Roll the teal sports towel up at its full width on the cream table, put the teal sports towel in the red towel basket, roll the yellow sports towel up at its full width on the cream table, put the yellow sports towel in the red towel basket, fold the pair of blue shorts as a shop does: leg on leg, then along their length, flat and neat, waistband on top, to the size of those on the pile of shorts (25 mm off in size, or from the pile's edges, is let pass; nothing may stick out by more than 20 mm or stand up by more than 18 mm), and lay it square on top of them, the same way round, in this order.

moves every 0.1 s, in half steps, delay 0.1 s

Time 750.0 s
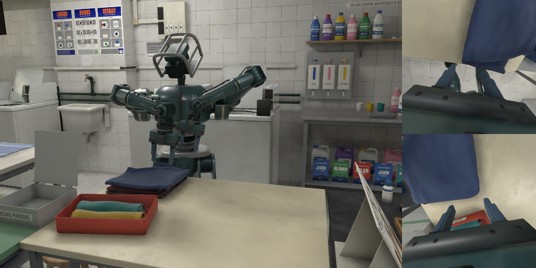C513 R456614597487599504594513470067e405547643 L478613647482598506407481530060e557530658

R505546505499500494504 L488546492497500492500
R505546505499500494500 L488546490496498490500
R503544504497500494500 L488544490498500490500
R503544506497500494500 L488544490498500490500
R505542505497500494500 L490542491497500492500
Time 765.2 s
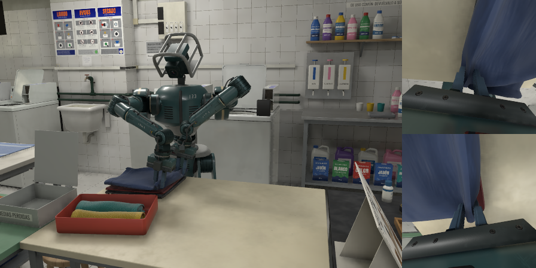C513 R451640600485599505594516470024e402559641 L469640645485599505406484530024e538541646

R510500496497500492515 L508498497499500494511
R510498496499500494500 L510498498497500494500
R513498496499500494519 L510498496497500494511
R515498495497500494500 L510498496499500494500
R517498495497500494520 L510498496499500496510
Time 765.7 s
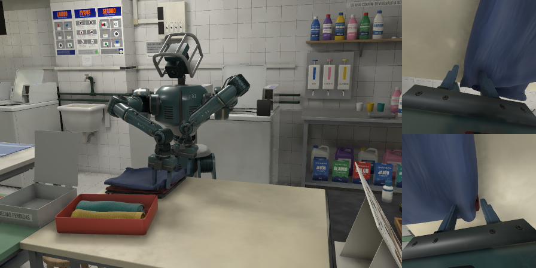C513 R454640599491600503595509470058e401560641 L472639644491600503405490530049e537539647

R517498495 L512498496499500496500
R515496495499500496500 L512496496499500496500
R510488496 L506488497
R502480498 L502480500
R500474500 L500476502
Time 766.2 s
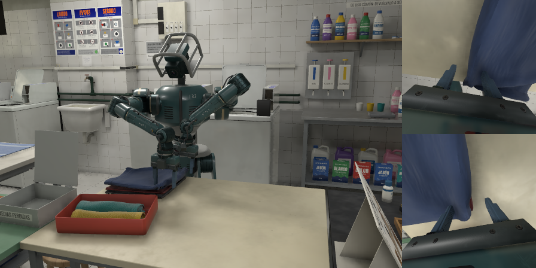C513 R458638598494600502595506469072e403560640 L474637643493600503405492531058e538538647

R500476500500500498505 L500476502500500500505
R498484500 L496484501
R492496503500500500510e494486503 L492494501500500498508
R490500504500500500500e492488503 L488500502
R492500503e492496501 L488502504
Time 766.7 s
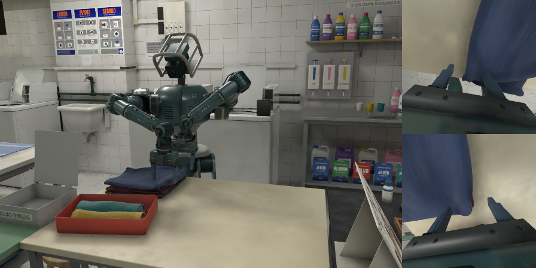C513 R457634599494600502595506469083e401557641 L473633644494600502405493531068e538536648

R494500501
hold
hold
hold
R498510502500500500497 L498508500500500500497
R496518503500498500495 L496516501498500500495
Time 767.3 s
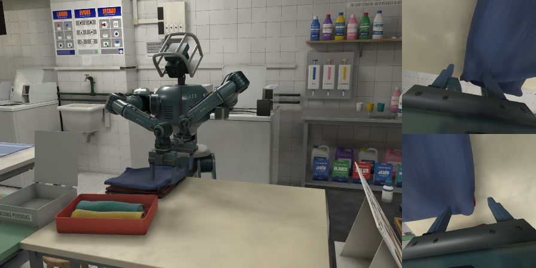C513 R456634599495600502595506469080e400557641 L471634644494600502405493531068e536536648

R494522503 L494520501
R494522501 L494520501
R496518501 L496516503500498502500
R498512500 L500512500e494502499
R500508500 L502510500500500500500
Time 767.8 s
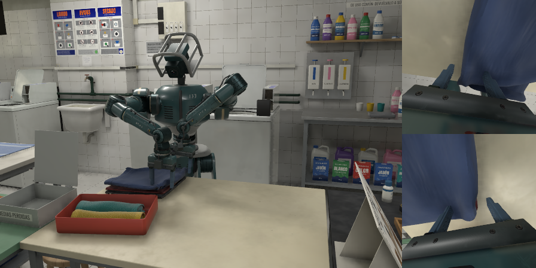C513 R455639599495600502595505470078e399559641 L470638645493600502405493530063e534538647

R500510500 L500510500
R500510500 L500510500
R500510500 L500508500
L500506500
R500504500500500500494 L500504500500500500494
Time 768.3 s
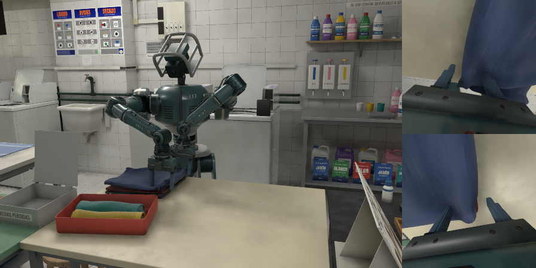C513 R454641600495600502595506470078e399560641 L470640644493600502405493530063e533539646

R498504500500500502500 L498504500
R496504501500500502492 L496504501500500502488
R494502501 L494504501
R494502503500500500495 L492502503502500502485
R494504503500500502500 L492502503502500502500
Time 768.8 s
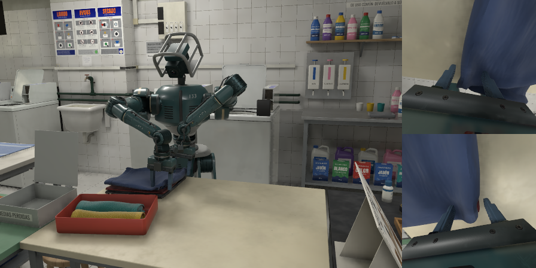C513 R453641600493600502595507470062e399560641 L469641645491600502405491530056e533539646

R494504501500500502494 L496504501500500502493
R494502501500500502500 L498504500500500502500
R494502503500500502494 L498504500502500502496
R494504501 L498504500502500502500
R494502501500500502495 L498504500500500502497
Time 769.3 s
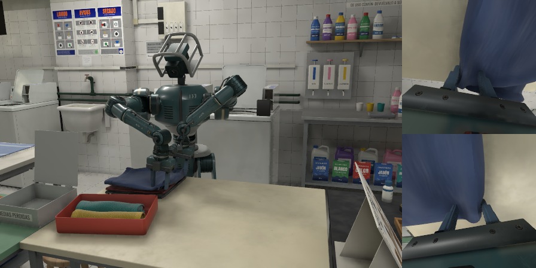C513 R452641600490600502595510470050e399560641 L468641645489599504405488530041e534540646

R494502501 L496504501500500502500
R494502503502500502494 L496504501500500502496
R494504501
R494504501501500504495 L498502502500500502496
R492502503501500504500 L496502503
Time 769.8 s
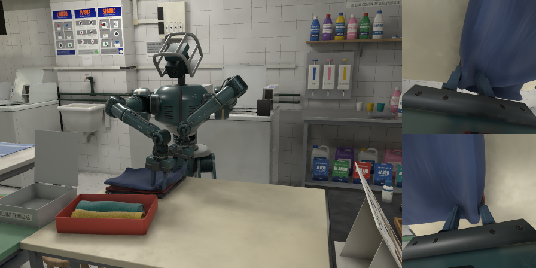C513 R450641601489599504595512471036e399560641 L467641645487599504406486530033e534541646

R494502503501500504494 L494504503502500502495
R492504501503500504500 L494504501503500504500
R492504501503500506494e508494501 L494504503503500506495
R492504501503500506500 L492504503
R494502503501500506500 L494504503503500504500
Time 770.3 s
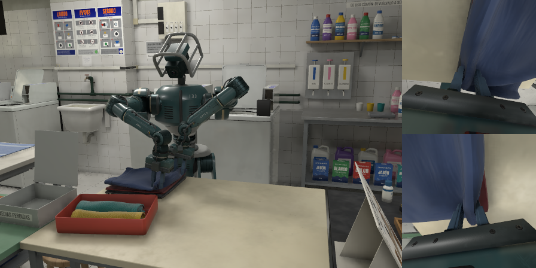C513 R449641601484599505594516471025e400559641 L467640646484599505406483530025e536541646

L494504503
L496504503500500502497
L496504503500500500496
hold
hold
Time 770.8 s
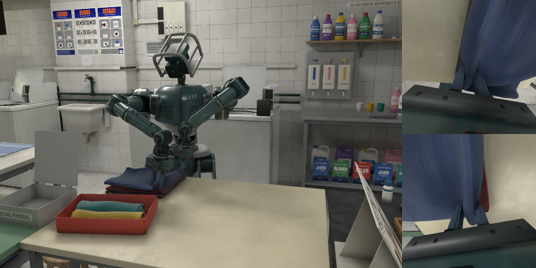C513 R448641601482598505594518471024e401559641 L466640646483598505406482530022e536542645

hold
R500500500500500500500 L500500500
L500500500500500500503
hold
R498502500
hold
R498502500500500500497 L498502500500500500497
R496502501
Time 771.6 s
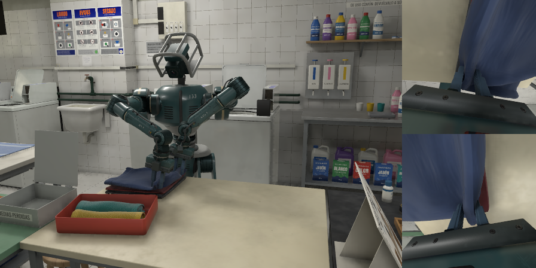C513 R449641601483598505594518471024e401559641 L466640646483598505406482530025e536542646

R494504501502502500496 L496504501500500500494
R492504501502502502500 L494506503502500502500
R492506501502502502491 L494506503502500502490
R490504502500500502491 L492504503502500502490
R488504504500500500494 L490504504500500500493
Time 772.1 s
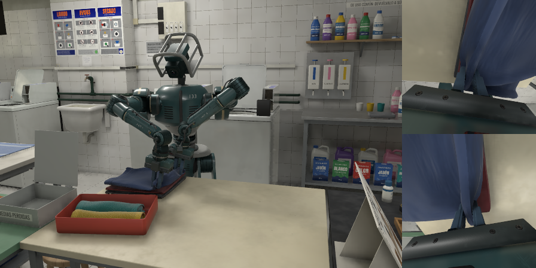C513 R448641602482598506594519470013e401559641 L465640646482598505406481530014e536542645

R490504502500500500494 L490504504500500500493
R494504501500500500495 L494504503500500500494
R498504500500500502495 L496506503502502500494
R498504500500500502495 L498506502502502500494
hold
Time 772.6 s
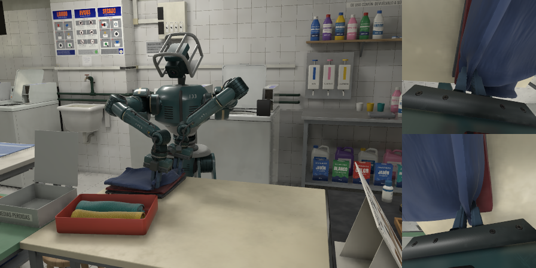C513 R447641602482598505594519470011e399558641 L464640646482598505406481530012e535542645

hold
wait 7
R496498501 L498498502500500502500
R496490501502500502500 L496490503503498504500
R498484500503500504500 L496484503
R500480500 L498482500503500504500
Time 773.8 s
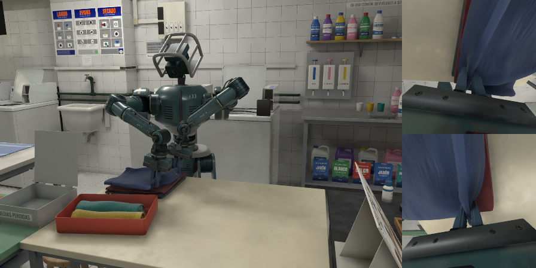C513 R446640602481598506593520470010e399558641 L464639647481598506407480529011e536542645

R500480500500500502500 L498480500501500504500
R498478498502500502500 L498480500501500504500
R496474501503500504500 L496476503
R496470501 L494470503501500504500
R494468503501500504500e499474506 L492468503
